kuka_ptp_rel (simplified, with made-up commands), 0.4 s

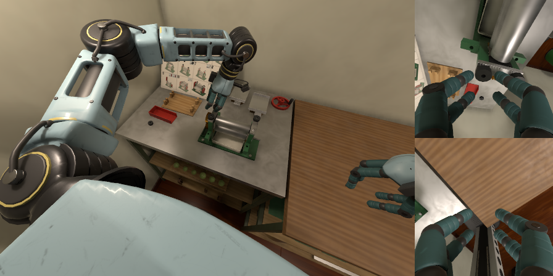R joints 83 73 -68 128 -82 104 -4, 371 -266 214, 0 0 -100, -51 -86 0, 32, tips 19 -24 131, 19 24 131, -19 24 131, -19 -25 131. L joints 104 35 -103 88 -84 103 -107, 492 214 182, -12 29 -95, -93 -38 0, 29, tips 18 23 131, 19 -23 131, -19 -22 131, -19 22 131. Torso joints 713. Base. Head 29 56. Camera 116 33 561, 49 27 -83, 48 -88 0

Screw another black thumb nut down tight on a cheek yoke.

R: GRIP(32.0)
L: PTP_REL {A1 -0.68, A2 2.65, A3 -0.10, A4 -5.09, A5 12.44, A6 -3.50, A7 43.07}
